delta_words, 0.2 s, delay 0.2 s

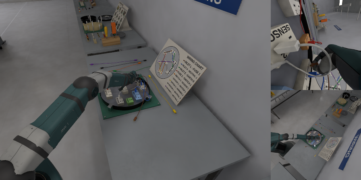R 28 702 934, 59 75 30, -16 -25 95, 0, tips 7 41 122, 16 59 126, 7 45 63. Base. Camera 766, 0 65 76, 100 0 0

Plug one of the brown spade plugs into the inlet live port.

R right 1 down 9 near 3 tipnear 1 open 1t513532484i507462479m500500500 B500500500
